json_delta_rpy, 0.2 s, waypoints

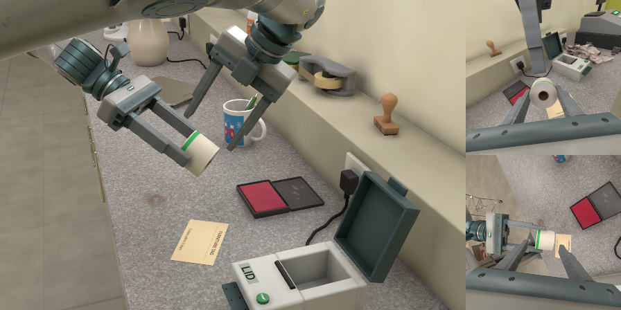R 512 -413 209, -17 50 -85, 27 -81 -53, 82. L 500 -371 156, 26 -80 -53, -95 -31 0, 64. Camera -78 -963 575, 67 58 -46, 64 -76 -1

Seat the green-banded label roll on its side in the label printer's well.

{"right": {"position": {"x": 0.3, "y": 2.8, "z": -5.3}}, "left": {"position": {"x": 0.0, "y": 0.1, "z": 0.2}, "rotation": {"roll": -0.1, "pitch": 0.0, "yaw": 0.0}, "grip": 0.47}}
